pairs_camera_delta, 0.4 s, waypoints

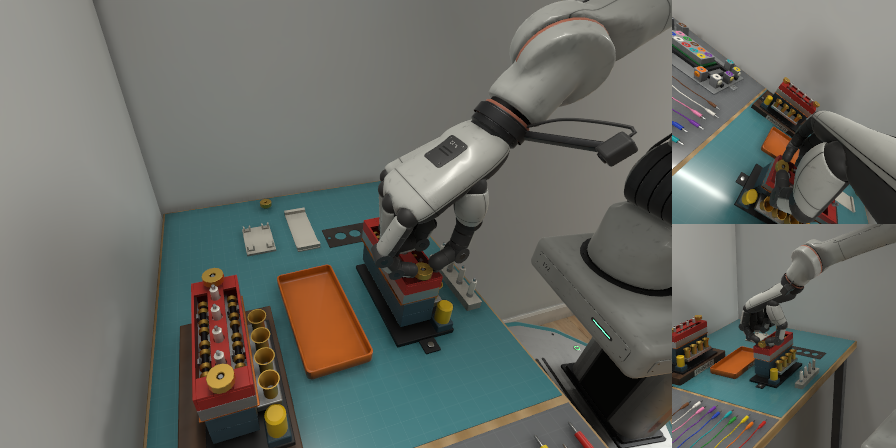R 112 64 502, -1 81 59, -95 17 -26, 6, tips 24 46 154, 25 85 156, 9 62 101, -14 57 90, -30 55 81. Base. Camera 462, 1 -81 -59

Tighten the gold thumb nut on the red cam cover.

position x=+1 y=+1 z=+0 rotation rx=-0.2 ry=+11.3 rz=+8.1 grip=-6 thumb thumb_x=+4 thumb_y=+28 thumb_z=-14 index index_x=+6 index_y=-27 index_z=-16 middle middle_x=+0 middle_y=+0 middle_z=-7 ring ring_x=+0 ring_y=+1 ring_z=-7 little little_x=+0 little_y=+2 little_z=-6 | base forward=+0 left=+0 turn_left=+0.0
